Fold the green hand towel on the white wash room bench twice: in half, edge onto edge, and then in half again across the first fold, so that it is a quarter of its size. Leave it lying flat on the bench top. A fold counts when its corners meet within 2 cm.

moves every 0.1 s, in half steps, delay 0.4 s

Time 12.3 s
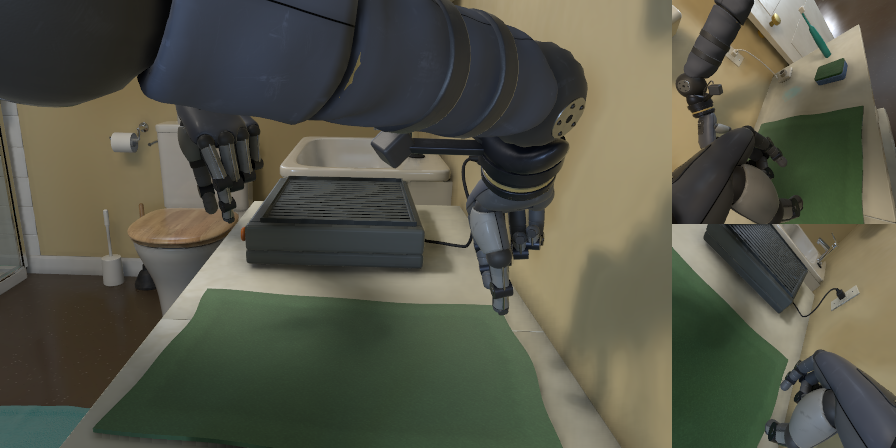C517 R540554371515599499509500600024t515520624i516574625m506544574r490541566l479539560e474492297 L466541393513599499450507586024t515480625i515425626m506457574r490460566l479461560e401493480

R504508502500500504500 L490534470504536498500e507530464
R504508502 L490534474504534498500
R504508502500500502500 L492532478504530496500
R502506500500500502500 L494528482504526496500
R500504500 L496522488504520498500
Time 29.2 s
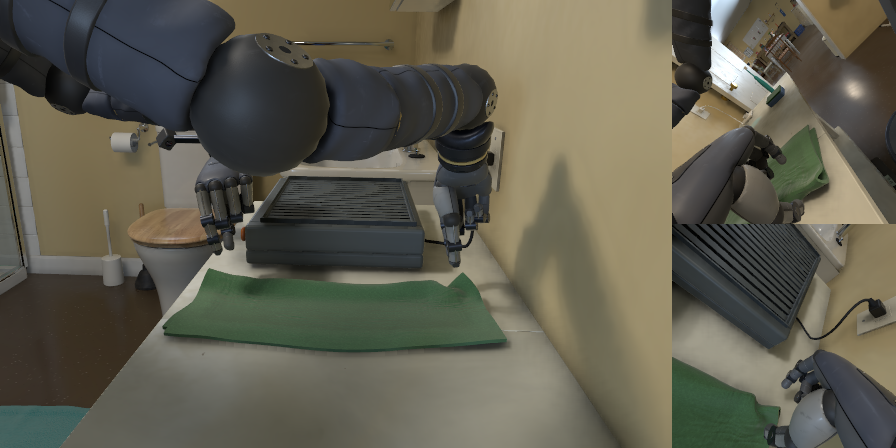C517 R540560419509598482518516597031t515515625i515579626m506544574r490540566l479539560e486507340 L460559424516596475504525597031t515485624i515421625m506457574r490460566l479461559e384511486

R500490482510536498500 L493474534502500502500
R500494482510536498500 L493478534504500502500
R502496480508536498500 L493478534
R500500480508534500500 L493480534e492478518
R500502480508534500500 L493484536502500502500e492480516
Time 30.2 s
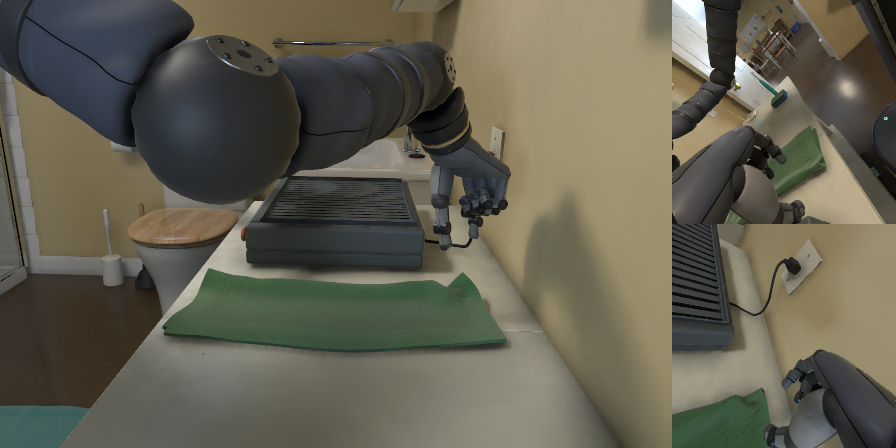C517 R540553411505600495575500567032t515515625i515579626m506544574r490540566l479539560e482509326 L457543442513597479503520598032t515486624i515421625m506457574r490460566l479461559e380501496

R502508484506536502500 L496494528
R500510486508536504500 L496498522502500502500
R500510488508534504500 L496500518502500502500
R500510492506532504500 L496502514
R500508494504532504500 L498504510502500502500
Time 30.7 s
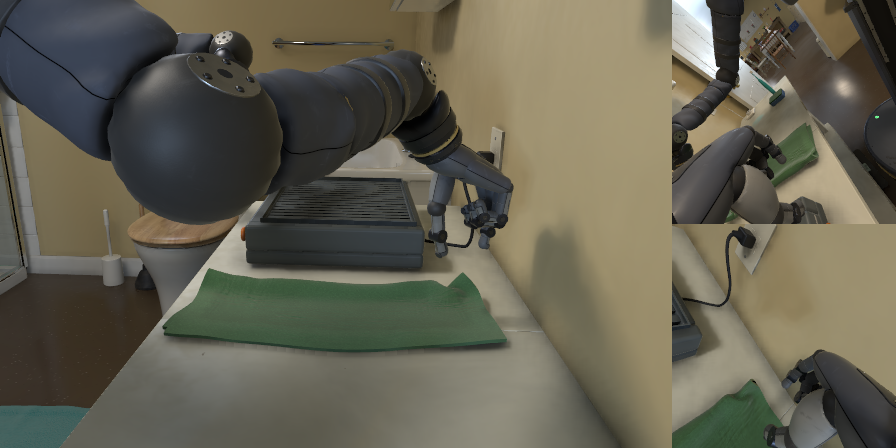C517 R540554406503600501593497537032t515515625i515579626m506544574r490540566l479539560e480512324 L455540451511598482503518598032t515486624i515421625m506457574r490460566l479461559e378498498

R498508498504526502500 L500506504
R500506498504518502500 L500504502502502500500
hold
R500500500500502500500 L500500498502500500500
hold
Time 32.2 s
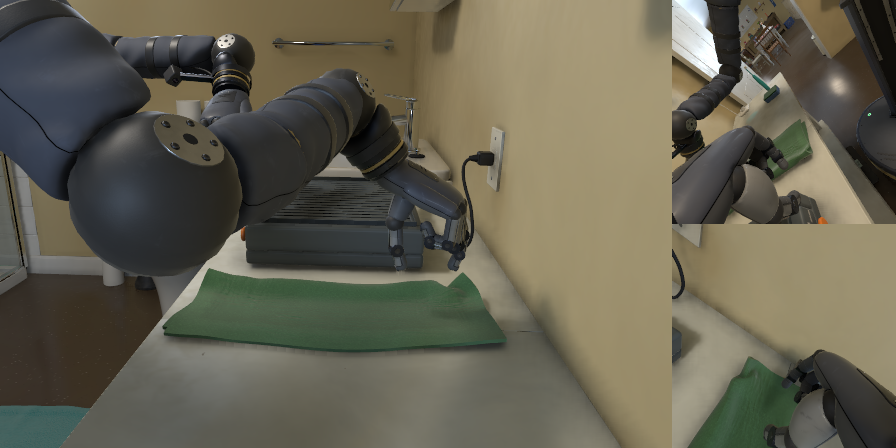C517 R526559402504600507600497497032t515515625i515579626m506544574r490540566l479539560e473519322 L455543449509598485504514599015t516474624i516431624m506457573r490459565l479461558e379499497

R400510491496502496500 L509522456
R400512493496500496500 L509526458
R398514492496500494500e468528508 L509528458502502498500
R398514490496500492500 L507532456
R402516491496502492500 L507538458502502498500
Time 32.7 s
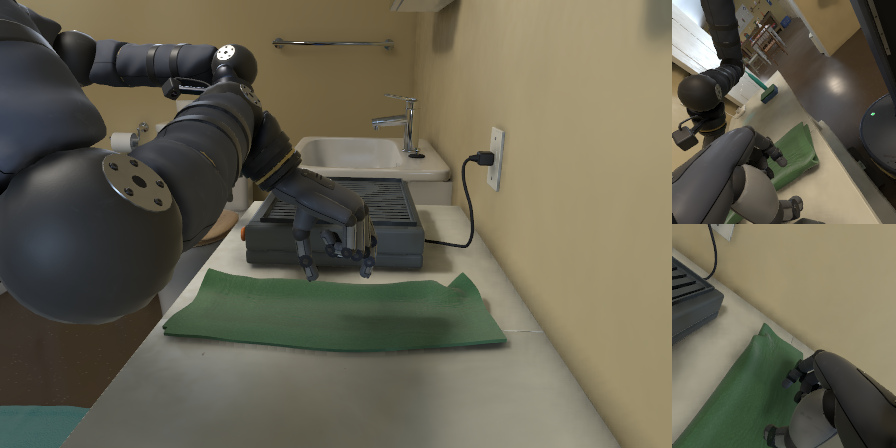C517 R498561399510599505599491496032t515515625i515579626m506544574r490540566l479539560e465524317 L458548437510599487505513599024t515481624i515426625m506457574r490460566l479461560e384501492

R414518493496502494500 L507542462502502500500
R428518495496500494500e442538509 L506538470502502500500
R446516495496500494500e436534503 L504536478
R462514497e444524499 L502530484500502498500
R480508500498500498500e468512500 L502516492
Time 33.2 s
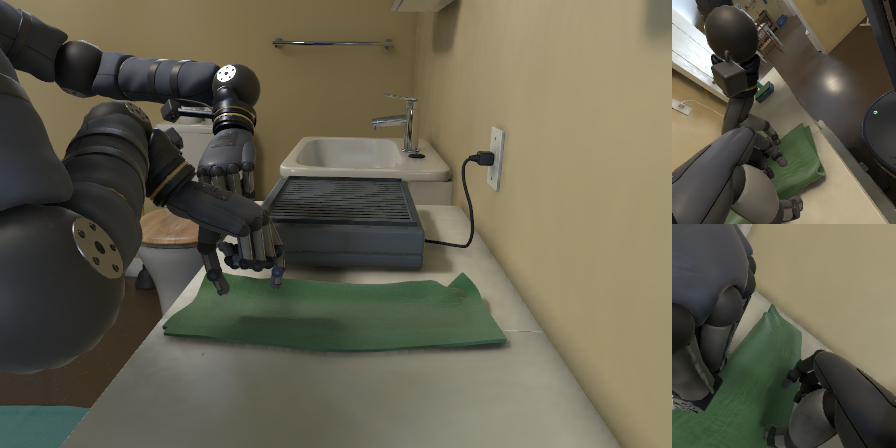C517 R468565396517599501598483495032t515515625i515579626m506544574r490540566l479539560e453534319 L460558424510599488507511599025t515481624i515426625m506457574r490460566l479461560e390506484

hold
hold
hold
R498510500 L496512500
R498518500e480504492 L494524500
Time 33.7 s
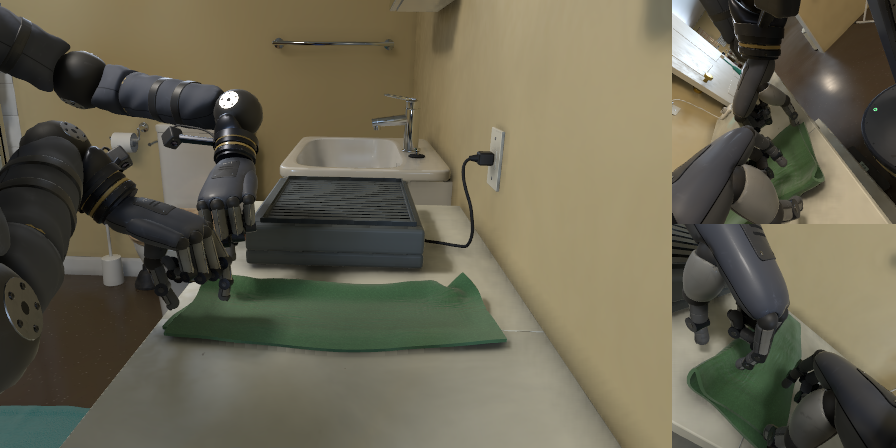C517 R458568395521598499598479496032t515514625i515579626m506544574r490540566l479539560e442540319 L461565420510599489509510599025t515481624i515426625m506457574r490460566l479461560e391509480

R498522500e474506492 L492530500
R498520500e476504492 L494526498
R498516500e480504494 L496520498
R498510500e482504496 L500514500
R500508500
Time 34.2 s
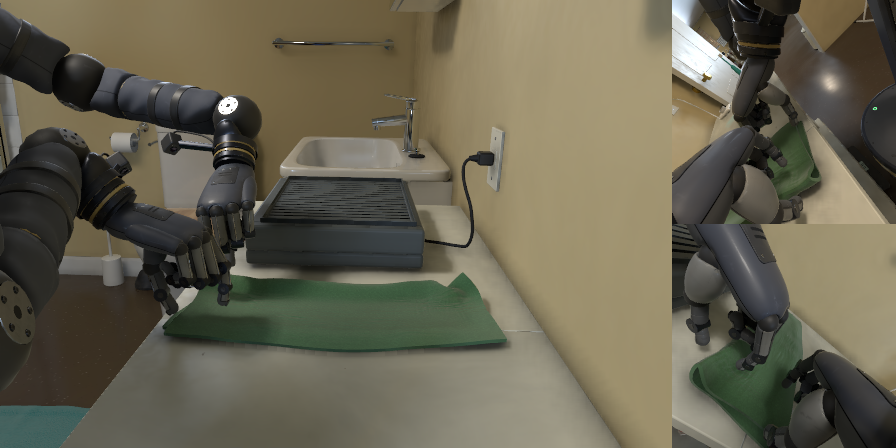C517 R458571395520598499598480496032t515514625i515579626m506544574r490540566l479539560e438541318 L461569420510599489509510599025t515481624i515426625m506457574r490460566l479461560e390511480

Rt501498500
Rt501497500 Lt500496500i500504500
Lt500495500i500505500
Rt502497501 Li500505500
Rt502497501 L500500500t500496500i500505500
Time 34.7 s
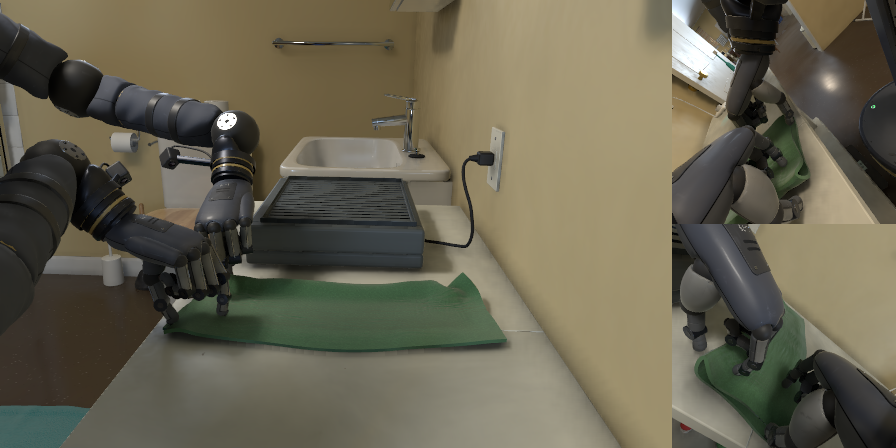C517 R457573395520598499598480496030t514516624i515579626m506544574r490540566l479539560e435541318 L460573420510599489509510599025t515481624i515426625m506457574r490460566l479461560e390512479

Rt502496501 Lt500497500i500505500
Lt500497500i500505500
Lt500497500i500505500
Rt502495501 Lt499497500i500505500
Rt503495501 Lt499496500i500506500
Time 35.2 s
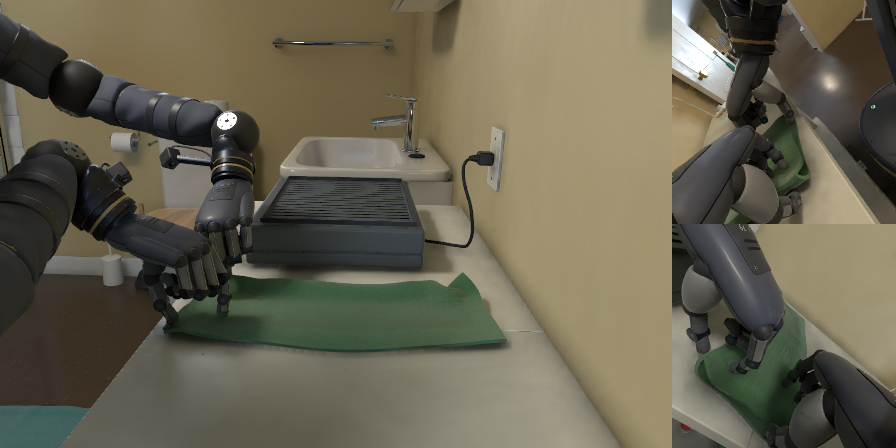C517 R457573395520598499598480496031t514516624i515579626m506544574r490540566l479539560e435541317 L460573420510599489509510599017t515476624i515431625m506457574r490460566l479461560e390512479

Lt500496500i501506500
Lt500496500i501506500
Lt500496500i501506500
Rt503494500 Lt500496500i501506499
Lt500496500i501507499
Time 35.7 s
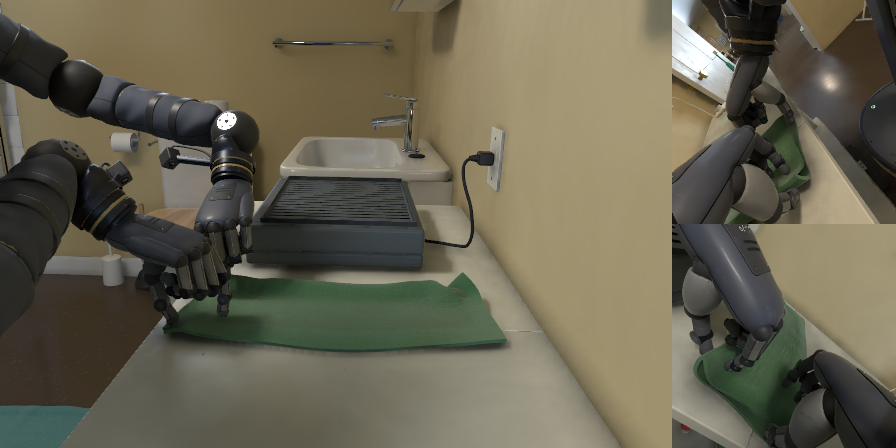C517 R457573395520598499598480496031t514516624i515579626m506544574r490540566l479539560e435541317 L460573420510599489509510599008t515471624i515439626m506457574r490460566l479461560e390512479

Lt500495500i501507499
Lt500495500
Lt500493500i501507498
Lt500492499i500503499
Rt503494501 Lt501491497i501510497
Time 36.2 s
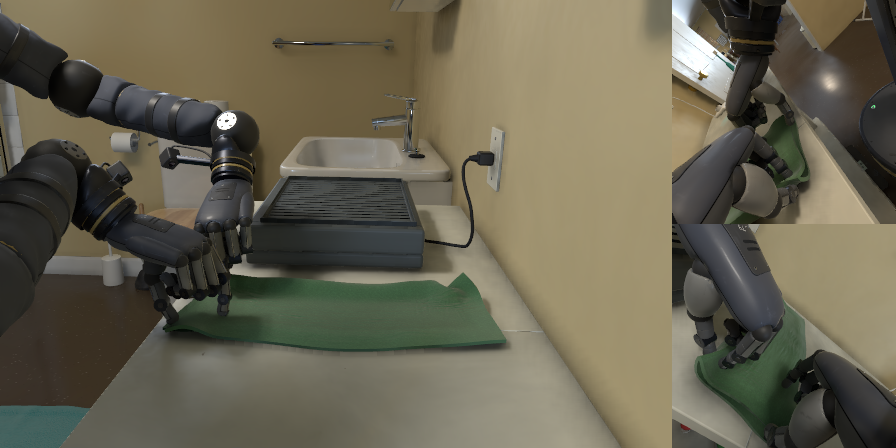C517 R457573395520598499598480496031t515515624i515579626m506544574r490540566l479539560e435541317 L460573420510599489509510599000t515466625i517446626m506457574r490460566l479461560e390513479

Lt503478491i504523490m500500497r500500497l500500498
Lt504467485i507533483l501500497
Lt504465483i507535480m500500497r500500497
Rt503493500 Lm500500497r500500497l501499497
Lm500500497
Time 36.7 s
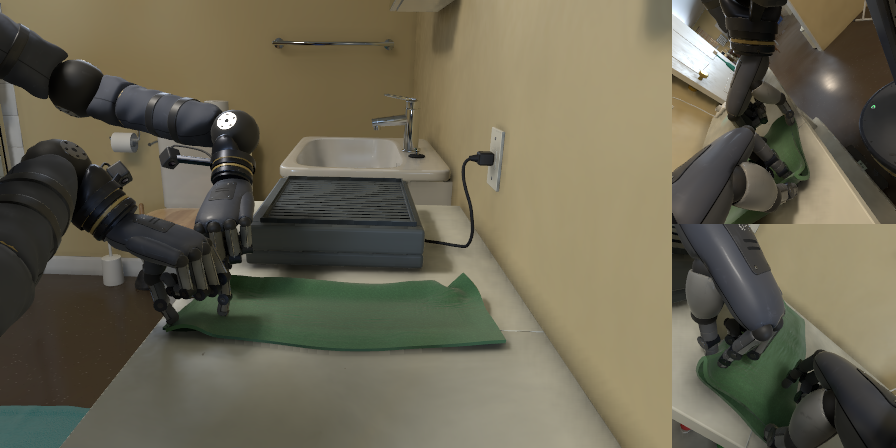C517 R457573395520598499598480496031t515515624i515579626m506544574r490540566l479539560e435541317 L460573420510599489509510599000t515464625i516447626m506457574r490460566l479461559e390512479

Rt504493500 Lm500500497r500500497l500500498
Lm500500497r500500497l500500498
Lm500500497l500500498
Lt504466483m500500497r499499497l500499498
R498506500e488502498 L502500506m500500497l500499498
R496506500e480504498 L502498510m500499498
R494506500e478506498 L500498512r500499499l500499499
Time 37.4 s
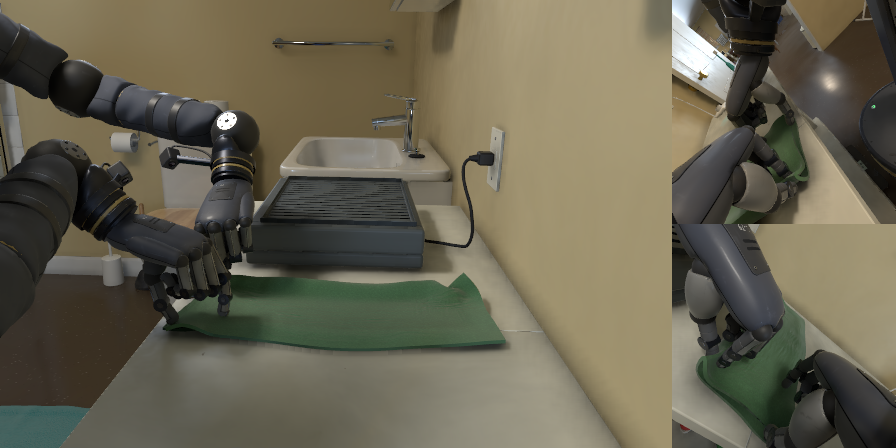C517 R457573395520598499598480496032t515514624i515579626m506544574r490540566l479539560e435541317 L460573420510599489509510599000t515463625i517448626m506457567r491460560l479460554e390512479

R494506502t502493501e478506500 L500498510m500499499r500498499
R496498502e478504500
R498486500t500493501e480502500
R506472496e480504500 L500500502
R510462492t498501500e478504498
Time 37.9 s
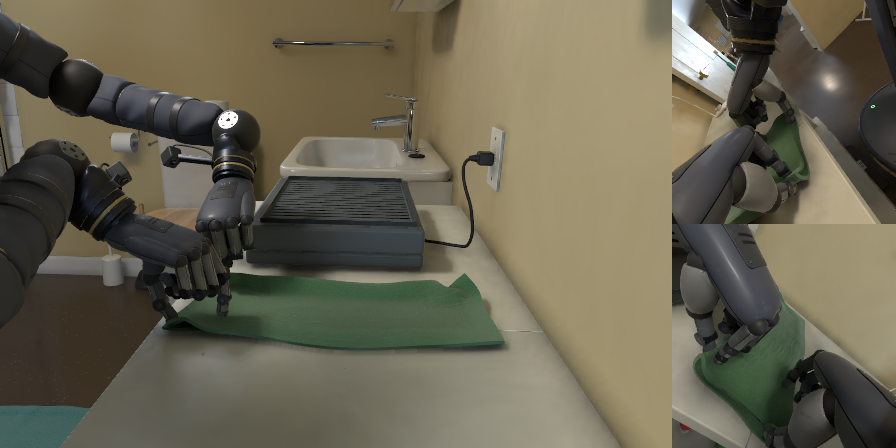C517 R457573395520598499598480496032t517514624i515579626m506544574r490540566l479539560e431542317 L460573421510599489509510599000t515463625i517447626m506456563r490459557l478459551e390512479

R508472494t498505500e486502498
Rt498506499
hold
hold
L500498504t504466484i507534481
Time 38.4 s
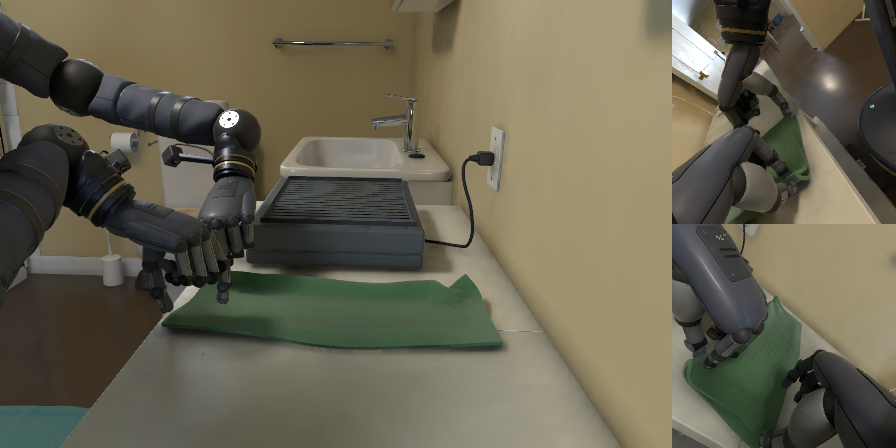C517 R458568394520598499598480496038t517508625i515579626m506544574r490540566l479539560e426543317 L460572422510599489509510599000t515463625i517447626m506455563r490458556l478458551e389512480

L500496506502500500500t503476489i505524488m500500502r500500502l500501501
L500494506506500500500t501494497i500502498m500501506r500501503l501503503
L498492504512500500500t500507499i498487500m500503509r500502508l501502507
R500500498 L496490502518498500500t500510500i498485500m500501509r500501505
L496486500522498498500t501511501i499488499l500500504
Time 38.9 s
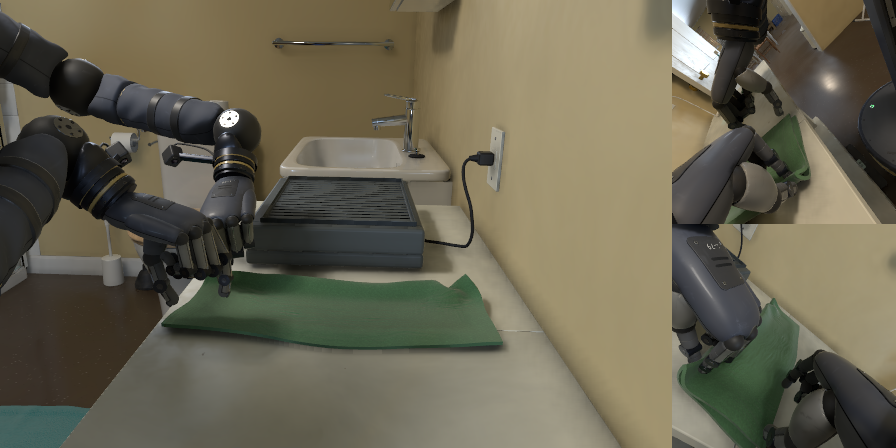C517 R458566394521598499598479496032t515514624i515579626m506544574r490540566l479539560e426543317 L460572422510599489509510599000t515463625i517447626m506455563r490458556l478458551e389512480

L494482500522500498500t501505501i500496500m500499502r500500502l500500502
L494476500520500498500t500501500i500501500e514464512
L494478500518498500500r500500502
L496484502516498500500r500500502
L498492502
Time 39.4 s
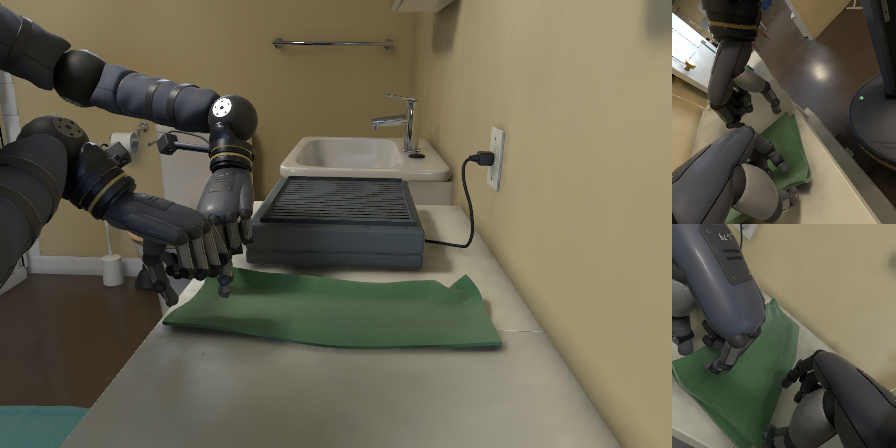C517 R458566394521598499598479496032t515514624i515579626m506544574r490540566l479539560e426543317 L460570424511599502508498600011t515471624i515434626m506457574r490459563l479461558e391508482

hold
L500500500500500500500
L500500500
L500496500
L500480508498498500500
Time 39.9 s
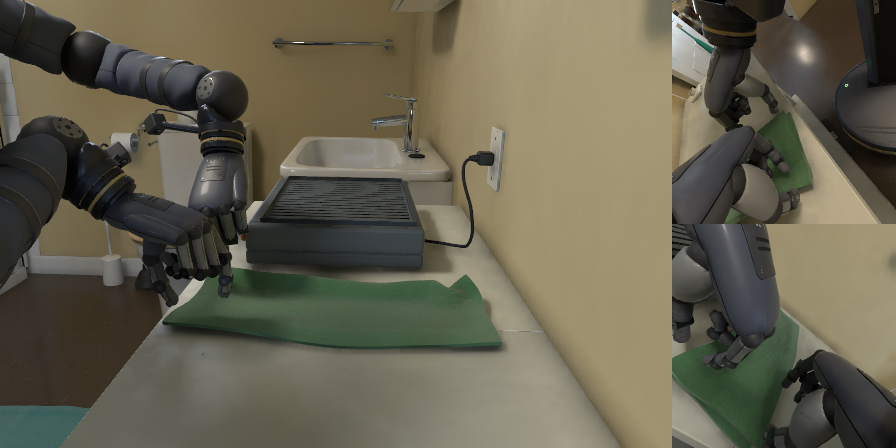C517 R458566394521598499598479496032t515514624i515579626m506544574r490540566l479539560e426543317 L458565425511598517507483598011t515472624i515434626m506457574r490459566l479461559e394501483

L502460520494496500500
R500500502e490502502 L503440540490496502500
R500500504500502500500e480504504 L507428558486494502500
R504496512504504504500e470510518 L511432572486492502500
R510492522506508510500e463518535 L513442582486494504500
R516492532508512514500e463524555 L515450588488494504500
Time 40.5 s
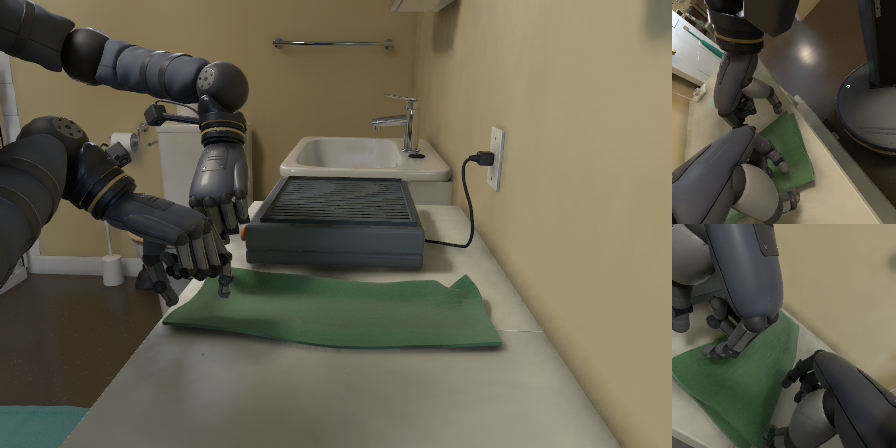C517 R458566394521598499598479496032t515514624i515579626m506544574r490540566l479539560e426543317 L459561426511598515506484599011t515472624i515434626m506457574r490459566l479461559e393499486

R519496538508514518500e477522566 L517460590488494502500
R519500536508514518500e495516562 L517470590490494502500
R516504532508512516500e513510548 L517478584492494502500
R512506526506510512500e515506536 L511486558494496502500
R510506518504508508500 L506492530
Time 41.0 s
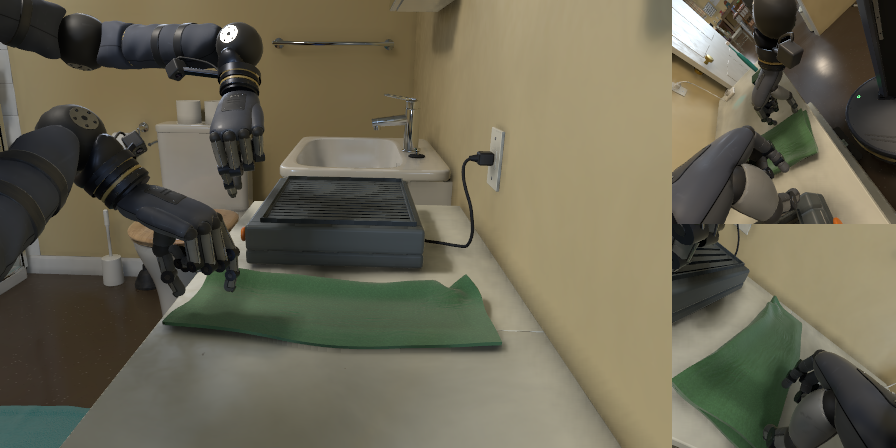C517 R460565400512599502599488488032t515514624i515579626m506544574r490540566l479539560e417548328 L462542448508600502499498600011t515472624i515434626m506457574r490459566l479461559e386492495

R506502510502504504500 L502498510
hold
hold
hold
R500516498500500498500
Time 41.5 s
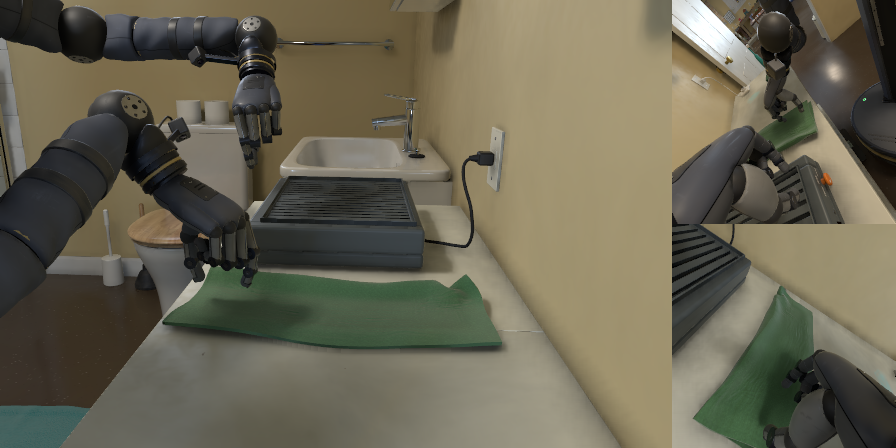C517 R463566407501600506598501478032t515514624i515579626m506544574r490540566l479539560e419550337 L465538464507600496496505600011t515472624i515434626m506457574r490459566l479461559e386490496

R498532500500500496500
R498534500498500496500
R498528498
R500522500500500498500
R500516500
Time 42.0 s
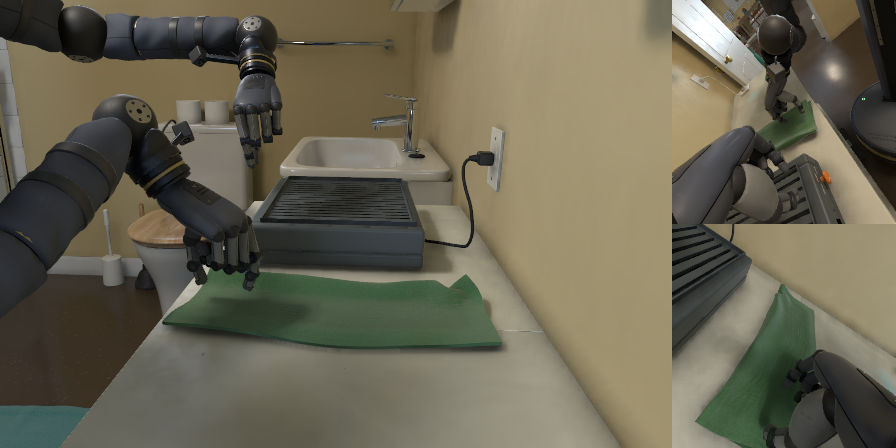C517 R464569407501600507598500478032t515514624i515579626m506544574r490540566l479539560e419550337 L465538464507600496496504600011t515472624i515434626m506457574r490459566l479461559e386490495

Ri500501500
hold
hold
Ri500499500
Rt500505500i500495500
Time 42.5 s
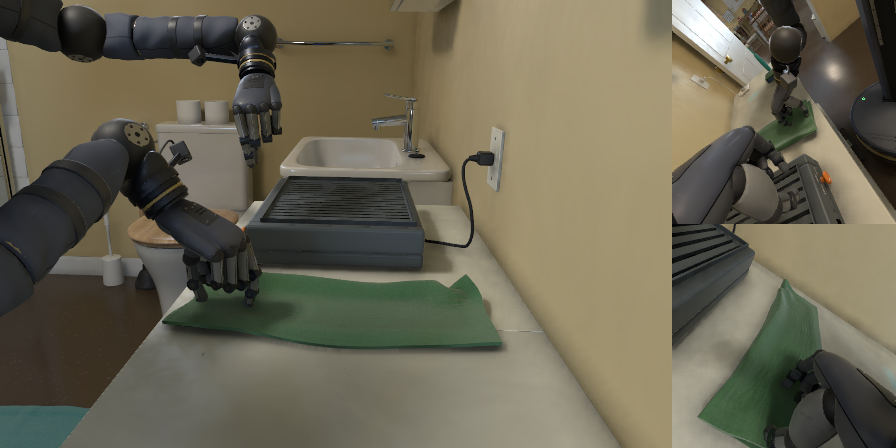C517 R463574407503600507598498478032t515514624i515579625m506544574r490540566l479539560e417549334 L465538464507600496496504600011t515472624i515434626m506457574r490459566l479461559e386490495

hold
Ri500495500
Ri500495500
Ri500494500
Rt501500500
Ri500494500
Ri500493499
Rt500501500i500493499
Ri501493500
hold
Ri501494500
Ri501492499
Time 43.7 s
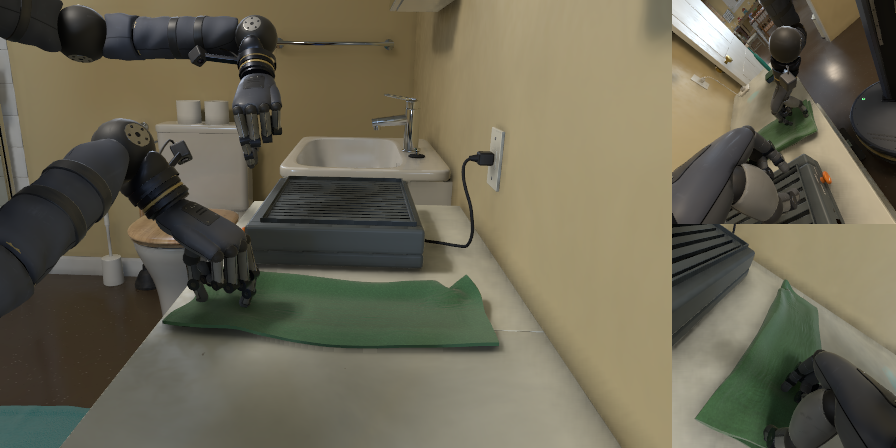C517 R464574407503600507598498478029t515514624i514572625m506544574r490540566l479539560e417549334 L465538464507600496496504600011t515472624i515434626m506457574r490459566l479461559e386490495

Ri501492499
Ri500492499
Ri500494500
Ri500494500
Ri501493500
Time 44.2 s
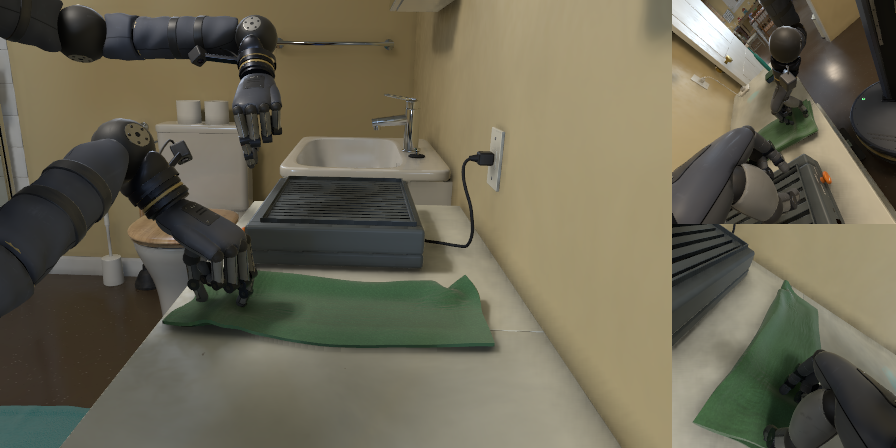C517 R464574407504600507598498478027t515514624i515567626m506544574r490540566l479539560e417549334 L465538464507600496496504600011t515472624i515434626m506457574r490459566l479461559e386490495

Rt501509499i502490497
R498510500t502523497i504478492m500500497r500500497l500501498
Rt503534492i506471486l501500497
Rt503532491i505475487m500500497r500500497l501500497
Rt503528491i505478488m500500497r500500497l501500497
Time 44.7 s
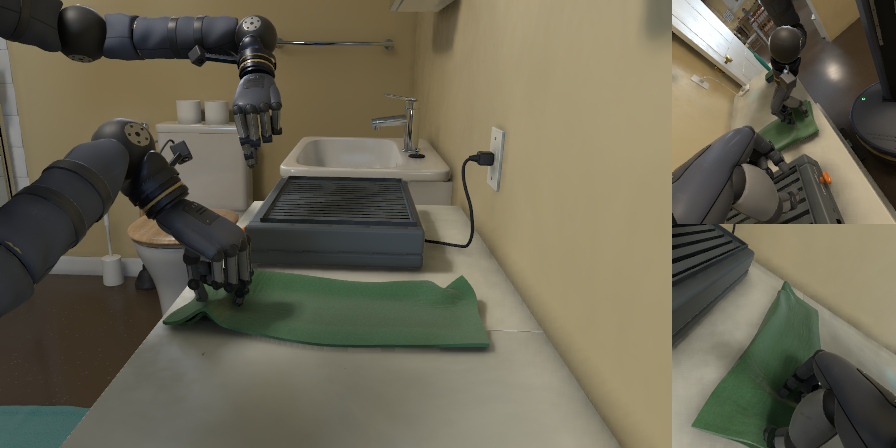C517 R464574407504600507598498478024t515514624i515562627m506544574r490540566l479539560e417549334 L465538464507600496496504600011t515472624i515434626m506457574r490459566l479461559e386490495

Rt503529490m500500497r500500497
Rt503530490i504479489m500500497r500500497l500500498
Rt504531489i504478488m500500497r500500497l500500498
Rt505532489i505476488m500500497l500500498
Ri505476487m500500497r500501497l500501498
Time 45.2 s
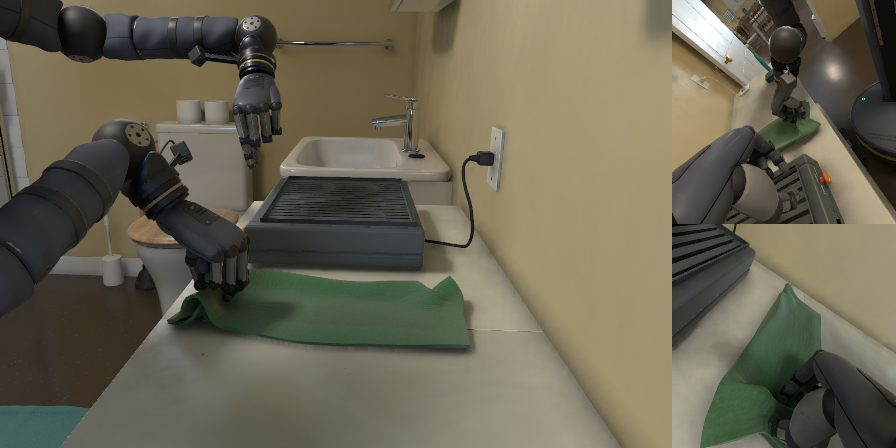C517 R464574408503600507598499478005t514525623i518547621m506544570r490540562l479539556e417549335 L465538464507600496496504600011t515472624i515434626m506457574r490459566l479461559e386490495

R506498498t506533488i505475486m500500497
R514486496t506534487i505475485l500501499
R526470496500496500500t506535487m500501498r499501499l500501499
R536452497500494500500i506475484
R546438495500494502500t507536487r500501499l500501499e548498515
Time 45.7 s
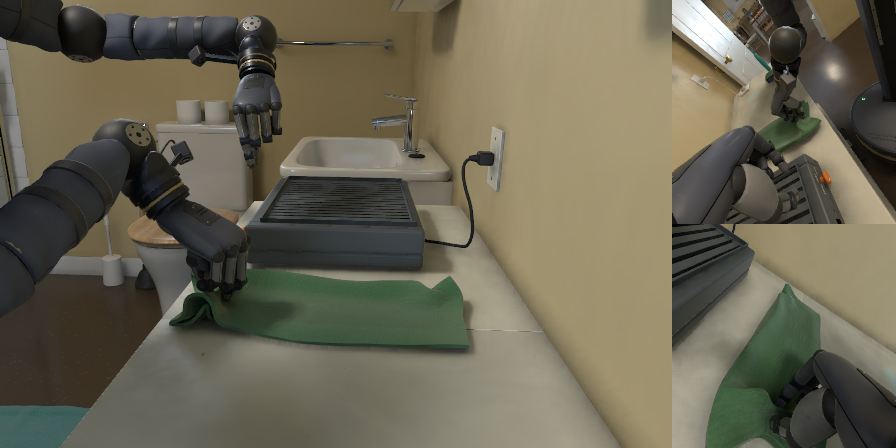C517 R464574407503600507598499478003t512526624i518544623m507544565r490540557l479540552e417549335 L465538464507600496496504600011t515472624i515434626m506457574r490459566l479461559e386490495

R556430493500494502500i506474484r500502499e560494521
R564430493500494502500e562492523
R566432493500494500500t507537486i506473483e562490525
R564442493502494500500t507538485e558488519
R558454493502494502500
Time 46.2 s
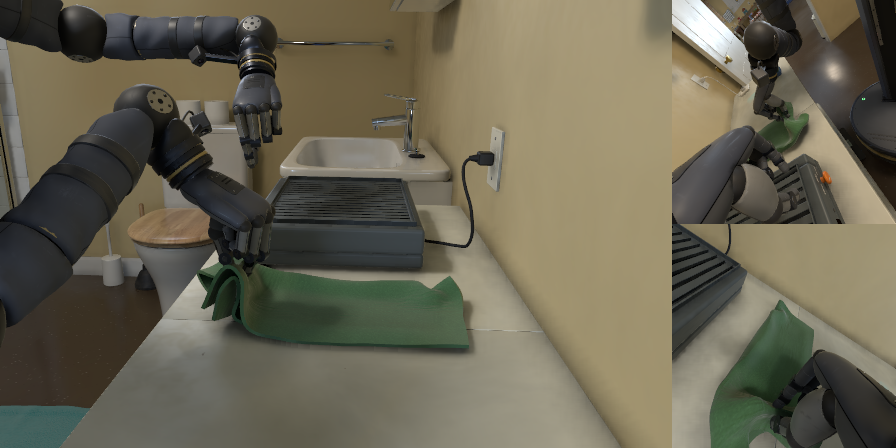C517 R475560406502600507598500482003t511527624i518544623m506545563r490542556l478542551e428549338 L465538464507600496496504600011t515472624i515434626m506457574r490459566l479461559e386490495

R548470493500494500500
R536482495500496500500
R520492496
Rt507538485
R500500500
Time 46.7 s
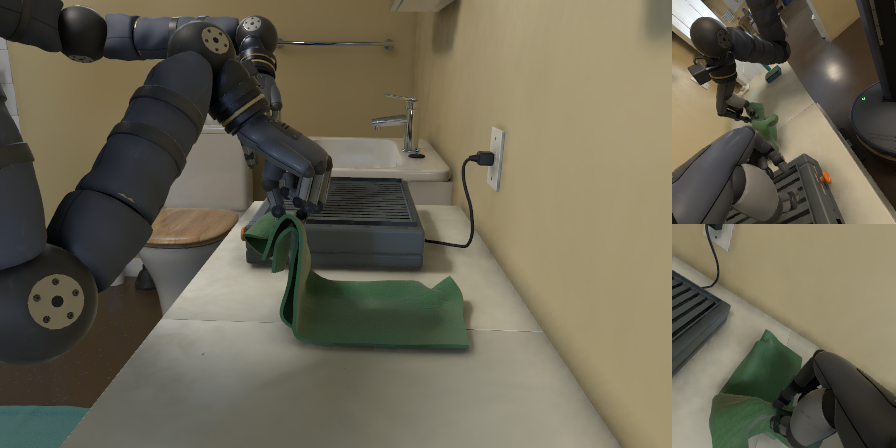C517 R491546404500600507599501488003t511527624i518544623m506545563r490543556l478542551e442546343 L465538464507600496496504600011t515472624i515434626m506457574r490459566l479461559e386490495

hold
hold
hold
hold
R502500500
